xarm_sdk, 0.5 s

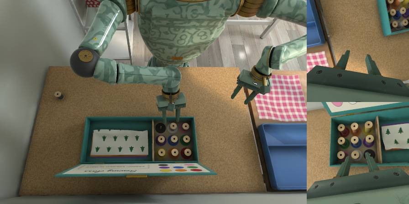R 488 -49 91, 52 9 -85, 17 -99 0, 44. L 411 243 143, 34 -17 -93, -43 -90 1, 48. Base. Camera 706 -149 842, -37 3 -93, 1 100 3
right.set_servo_cartesian([488.2, -48.8, 90.8, -179.9, -32.1, 9.4])
right.set_gripper_position(341)
left.set_servo_cartesian([411.3, 242.8, 143.0, 179.5, -22.3, -25.3])
left.set_gripper_position(373)
base.move(0.0, 0.0, 0.0)

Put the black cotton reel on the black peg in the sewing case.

right.set_servo_cartesian([477.3, -136.6, 118.3, -179.7, -31.2, 2.9])
left.set_servo_cartesian([411.0, 242.6, 143.1, 179.6, -22.3, -25.3])
base.move(0.1, 0.1, 0.0)
